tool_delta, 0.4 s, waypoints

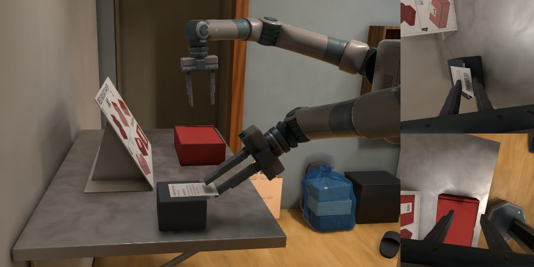R 13 292 1469, 9 100 1, 98 -9 16, 68. L 40 384 901, -81 58 -12, 57 82 9, 28. Base. Camera 468, 1 27 96, 100 -2 0

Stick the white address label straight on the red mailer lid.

R612488474500501500500 L499494496500500500500 B500500500
